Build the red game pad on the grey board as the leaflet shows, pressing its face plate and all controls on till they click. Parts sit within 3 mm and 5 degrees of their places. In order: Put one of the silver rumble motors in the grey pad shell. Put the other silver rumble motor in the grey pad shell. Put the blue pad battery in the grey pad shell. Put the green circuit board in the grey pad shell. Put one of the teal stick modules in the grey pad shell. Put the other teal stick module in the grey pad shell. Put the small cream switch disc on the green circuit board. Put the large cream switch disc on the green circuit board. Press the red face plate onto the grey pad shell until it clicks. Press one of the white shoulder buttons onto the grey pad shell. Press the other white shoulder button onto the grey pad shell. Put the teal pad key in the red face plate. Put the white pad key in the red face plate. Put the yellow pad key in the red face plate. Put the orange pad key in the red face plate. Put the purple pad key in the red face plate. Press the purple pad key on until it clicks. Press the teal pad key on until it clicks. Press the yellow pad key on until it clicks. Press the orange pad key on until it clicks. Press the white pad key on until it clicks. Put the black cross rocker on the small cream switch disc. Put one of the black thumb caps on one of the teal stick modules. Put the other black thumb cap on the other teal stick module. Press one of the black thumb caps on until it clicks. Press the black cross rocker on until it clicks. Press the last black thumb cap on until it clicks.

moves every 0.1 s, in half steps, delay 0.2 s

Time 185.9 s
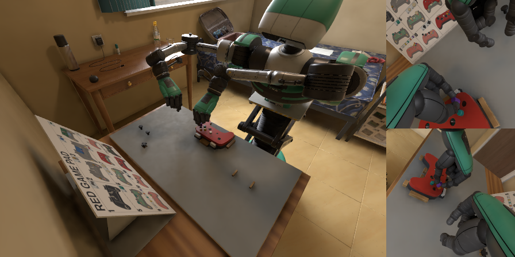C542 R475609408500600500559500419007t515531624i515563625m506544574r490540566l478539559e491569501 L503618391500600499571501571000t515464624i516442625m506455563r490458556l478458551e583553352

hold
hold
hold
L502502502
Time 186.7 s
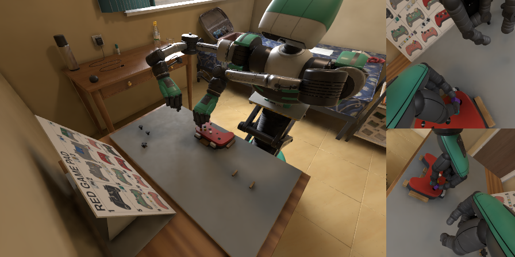C542 R475609408500600500559500419007t515531624i515563625m506544574r490540566l478539559e491569501 L503620391500600499569500572000t515464624i516442625m506455563r490458556l478458551e582557352

hold
hold
Le501510496
L502500500
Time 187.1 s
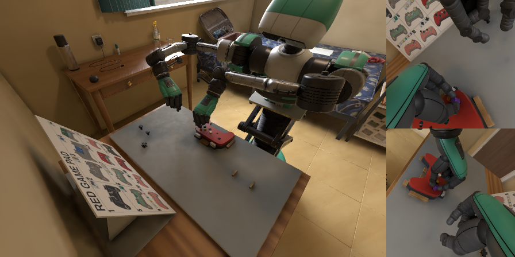C542 R475609408500600500559500419007t515531624i515563625m506544574r490540566l478539559e491569501 L503621392500600499569500572000t515464624i516442625m506455563r490458556l478458551e581560351

L502502500e498514498
L500502500e499520496
L500504500e499522496
L500504500e498520498
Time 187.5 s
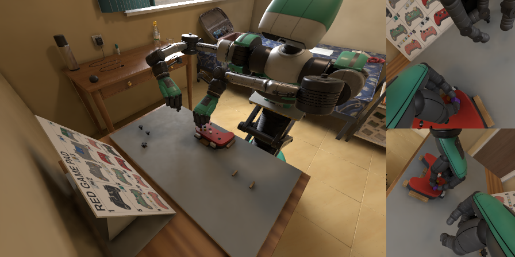C542 R475609407500600500559500419007t515531624i515563625m506544574r490540566l478539559e491569501 L503621392500600499569501572000t515464624i516442625m506455563r490458556l478458551e581562351

hold
hold
hold
hold
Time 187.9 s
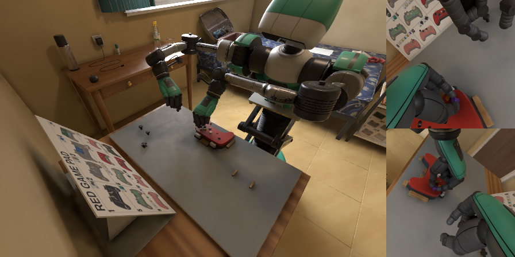C542 R475609407500600500559500419007t515531624i515563625m506544574r490540566l478539559e491569501 L503622392500600500569500572000t515464624i516442625m506455563r490458556l478458551e581565350

L500502500
Le501518496
hold
hold
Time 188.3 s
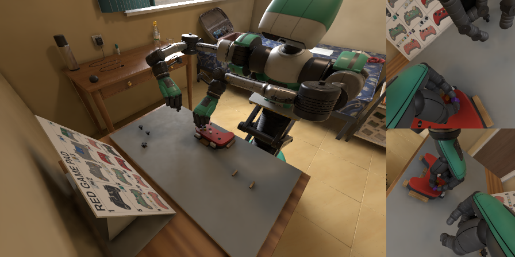C542 R475609408500600500559500419007t515531624i515563625m506544574r490540566l478539559e491569501 L503622392500600499569500572000t515464624i516442625m506455563r490458556l478458551e581566350

hold
hold
Lt501495499i501505499
Lt500499500i500501500
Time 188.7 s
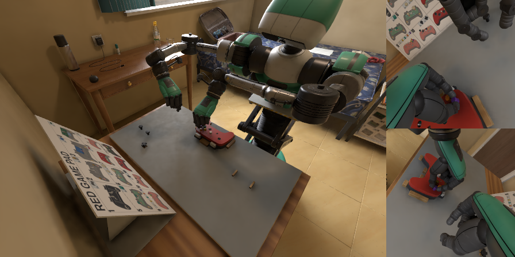C542 R475609407500600500559500419007t515531624i515563625m506544574r490540566l478539559e491569501 L503622391500600500569500572000t515464624i516442625m506455563r490458556l478458551e581568350

Lt500501500i500499500
Lt500502500i500499500
Lt500502500i500498500
Lt500503500i499497500
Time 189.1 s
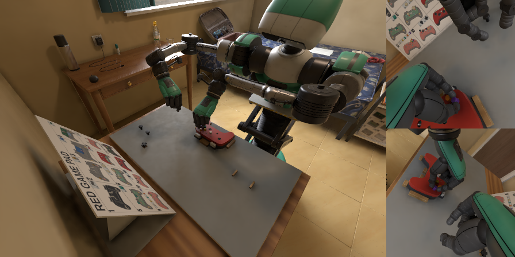C542 R475609407500600500559500419007t515531624i515563625m506544574r490540566l478539559e491569501 L503622391500600499569500572001t515465625i516441626m506455563r490458556l478458551e581568350

hold
Lt500503500m500502503r500500503l500501504
Lm500503505r500501503l500501503
Li500499500m500500506r500502507l501502506
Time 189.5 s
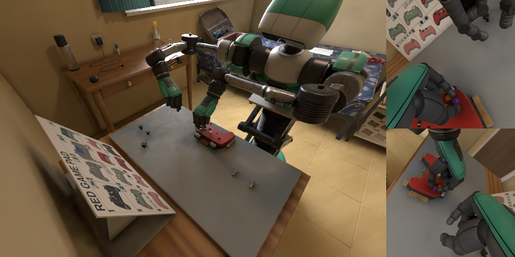C542 R475609408500600500559500419007t515531624i515563625m506544574r490540566l478539559e491569501 L503622391500600499569500572006t515468624i516438626m506455563r490458556l478458551e581568350

L500498500m500500504r500500504l500501503
L500494500m500500503r500501503l500500503
L502490500m500500502r500500502l500500502
L502488500m500500502
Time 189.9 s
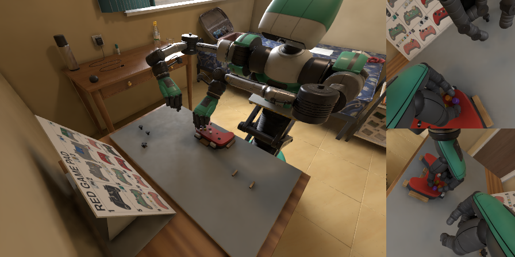C542 R475609408500600500559500419007t515531624i515563625m506544574r490540566l478539559e491569501 L503622391500600499569500572007t515469624i515437626m507457569r490459562l478461556e581568350

L500488500m500500502r500500502
Lm500500502r500500502l501500501
Lm500500502
Lm500500502
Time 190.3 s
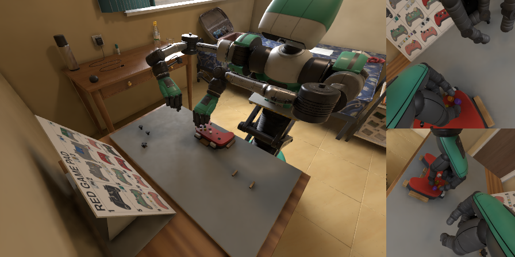C542 R475609408500600500559500419007t515531624i515563625m506544574r490540566l478539559e491569501 L503620391500600499569500572007t515469624i515436626m507457571r490459564l478461558e581567350

Lm500499502r500500501
Lt500495500i500506500
hold
Lt500495500i500506500
Lt500495500i501506500
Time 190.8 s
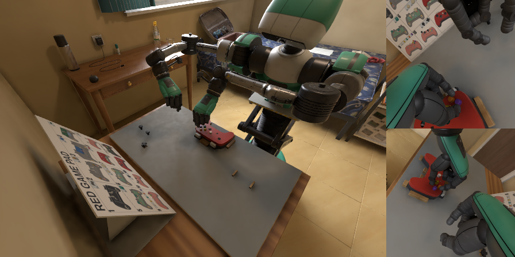C542 R475609408500600500559500419007t515531624i515563625m506544574r490540566l478539559e491569501 L503620391500600499569500572004t515467625i515439626m507456574r490460566l479461559e581567350

Lt500495500i501506500
Lt500495500i501506499
Lt500495500
Lt500496499i501506499
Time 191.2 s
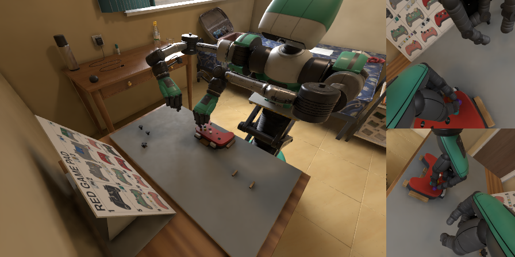C542 R475609408500600500559500419007t515531624i515563625m506544574r490540566l478539559e491569501 L503620391500600499569500572000t515462625i516445626m507456574r490460566l479461559e581567350

Lt500494498i501508498m500500497r500500497l500500498
Lt501496498i501507498
Lt501495498m500500497l500500497
Lm500500497r500500497
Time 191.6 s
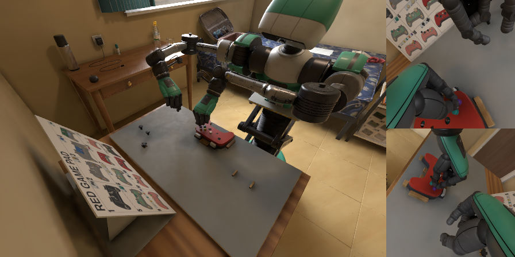C542 R475609408500600500559500419007t515531624i515563625m506544574r490540566l478539559e491569501 L503620391500600499569500572000t515460625i517449626m507456573r490459565l479460558e581567350

L502500498500498500500m500500497
L503500496t500495498i501504498r499499498l500499499
L501506496502498502500
L500516500i501504499e500518498
L500520500500500500500t500496499e498520500
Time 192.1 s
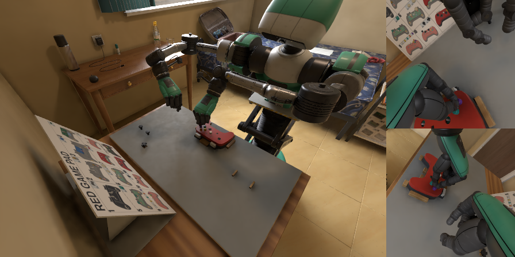C542 R475609408500600500559500419007t515531624i515563625m506544574r490540566l478539559e491569501 L503620391500600499569500573000t515460624i517449625m507456569r490459561l479460556e581567349

L502524500t501495498i501506498m500500499r500500499l501500499
L500524500
Lt501494499m500500498
L502510502r500499499l500500499
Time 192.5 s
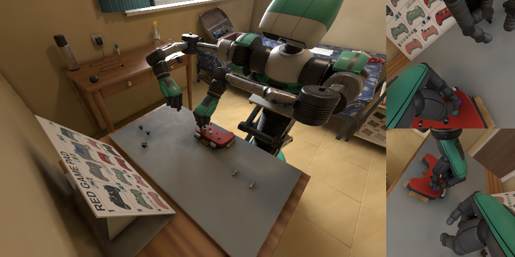C542 R476609408500600500559500419007t515531624i515563625m506544574r490540566l478539559e491569501 L503622391498600500568501573000t515460624i517450625m507456568r490459561l478459555e581569349

L502496502
L500490500
L502486500
L514486502t501494498
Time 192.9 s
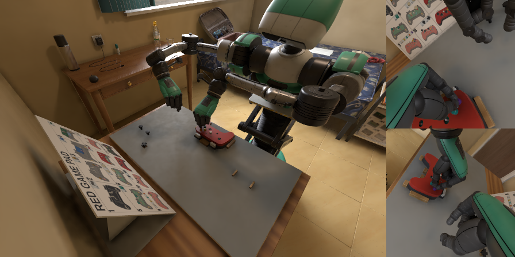C542 R475609408500600500559500419007t515531624i515563625m506544574r490540566l478539559e491570501 L503621391499600500568501573000t515459624i517449625m507456567r490459560l479459554e581569349

L530492502
L526500499
L512506500
L502512500
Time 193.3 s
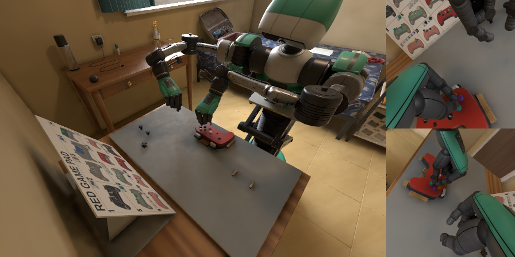C542 R475609408500600500559500419007t515531624i515563625m506544574r490540566l478539559e491569501 L506619391499600500568501573000t515459624i517449625m507456566r490458559l478459554e583568347

L500520500
L500522500t500496499i500505499
L502524500t501494498i501507498
L502526500
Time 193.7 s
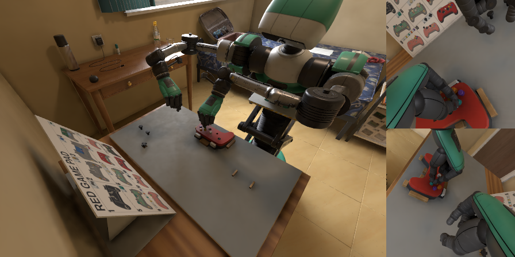C542 R475609408500600500559500419007t515531624i515563625m506544574r490540566l478539559e491569501 L507621391499600500568501573000t515459624i517449625m507456566r490458559l478459554e583569347

Li501507498
L500512498
L500498498e500492500
L500490500e500488502
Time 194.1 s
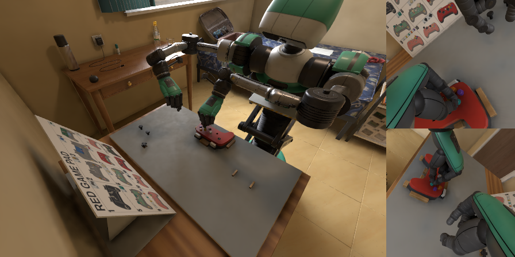C542 R476609408500600500559500419007t515531624i515563625m506544574r490540566l478539559e491569501 L507622391498600500568501573000t514458624i517449626m507456566r490458559l478459554e583570347

L502486500
L502486488
L502492472
L499498474
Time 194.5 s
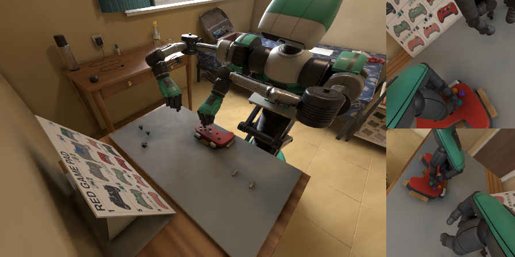C542 R475609407500600500559500419007t515531624i515563625m506544574r490540566l478539559e491569501 L507620391499600500568500573000t514460624i517450625m507456566r490458559l478459554e583568347

L500506486
L501514496
L502520500
L502522502t501495499i500504499m500500501
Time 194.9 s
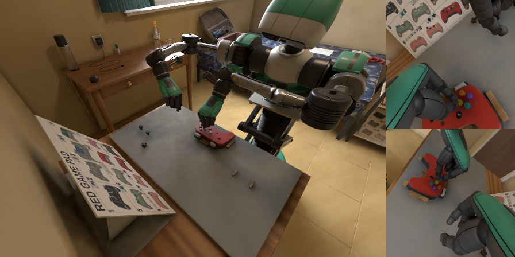C542 R475609407500600500559500419007t515531624i515563625m506544574r490540566l478539559e491569501 L507620386499600500568500573000t514460624i517450625m507456566r490458559l478459554e586568344

L502522500t501494498i500505498
L500524500i501505498
Lt502493498i501506498
L502510500m500500499
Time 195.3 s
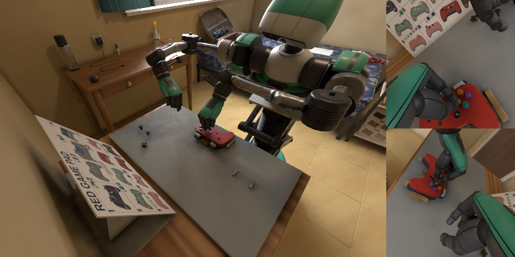C542 R476609408500600500559500419007t515531624i515563625m506544574r490540566l478539559e491569501 L507622386498600500568501573000t514460624i517450625m507456567r490458559l478459554e586570344

L502496500
L500490500
L500486500e500486502
L488486500
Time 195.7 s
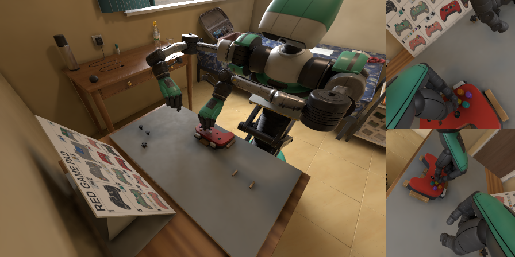C542 R475609408500600500559500419007t515531624i515563625m506544574r490540566l478539559e491569501 L507621386499600500568501573000t514459624i517449625m507456567r490458559l478459554e586570344

L472492500
L474500501
L488506500
L498512500
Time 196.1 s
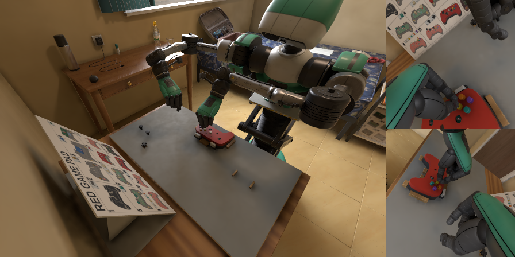C542 R475609408500600500559500419007t515531624i515563625m506544574r490540566l478539559e491569501 L506619386499600500568501573000t514459624i517449626m507456566r490458559l478459554e584568346

L502520500t501495499i501505499
L500522500m500500501
L500522500t501494498i501506498
L500524500t501496499i500502499r500501501l501500501
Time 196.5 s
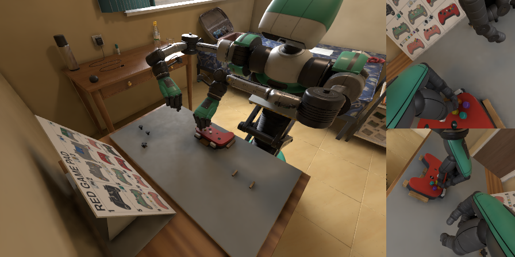C542 R475609407500600500559500419007t515531624i515563625m506544574r490540566l478539559e491569501 L503621386499600500568500573000t514459624i517449626m507456566r490458559l478459554e583569347

Lm500500503r500501503l501501502
L502510500m500500504l501501503
L502496500t501497500i500501500r500501503l500501503
L500490500m500500503r500500503l500500503
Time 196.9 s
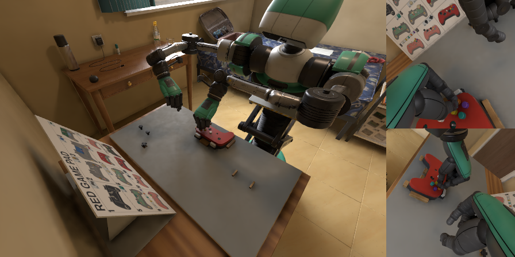C542 R476609408500600500559500419007t515531624i515563625m506544574r490540566l478539559e491569501 L503622386498600500568501573000t514459624i517450625m507456568r490459560l479460555e583570347

L502486498l500500502
L517486492t502492498i501506498m500500501r500500501l501500500
L535490482i501506498m500500498r500500498l500500498e525490475
L543496477e532490468
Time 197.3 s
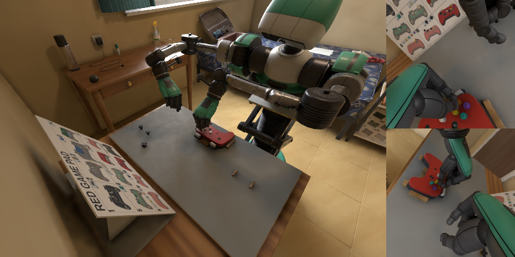C542 R475609407500600500559500419007t515531624i515563625m506544574r490540566l478539559e491569501 L503620386500600500568500573000t514460625i517448626m507456572r490459564l479461558e583569346

L543500477m500500497r500500498
L530504484i501507498r500500498l500499499
R500498500 L515506492m500500498r500499498l501499499
L506514497t501495498i501505498
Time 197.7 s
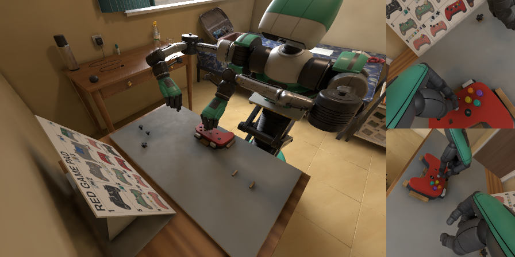C542 R475609408500600500559500419007t515531624i515563625m506544574r490540566l478539559e491570501 L510619383499600500568501573000t514459625i517448626m507456570r490459563l478461557e590568340

L502520500m499500500r500500501
L500522500t501496498m500500501l500501501
L500524500t501493498i501507498r499500500l500501500
L500524500t502493498m500500499r500500498l500500499
